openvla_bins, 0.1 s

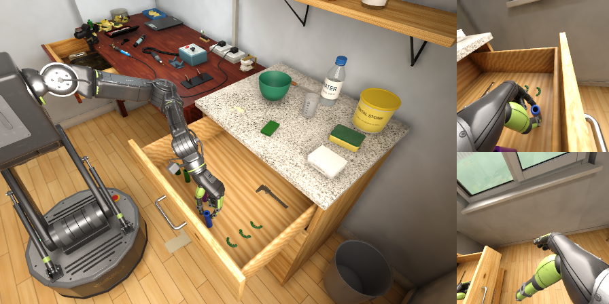R -411 215 339, 62 10 78, 39 82 -42, 96, tips 15 -12 123, 21 106 124, 4 106 125, -13 107 122, -28 104 102. L -66 190 777, -16 91 39, -94 -26 23, 10, tips 15 -29 124, 15 -65 126, 6 -44 75, -10 -40 67, -21 -39 60. Camera 766, 0 -69 -73

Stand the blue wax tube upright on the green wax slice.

128 128 128 128 128 128 255 128 128 128 128 128 128 128 128 128 128 128 128 128 128 128 128 128 128 128 128 128 0 128 135 128 127 123 128 128 128 128 128 128 127 128 128 128
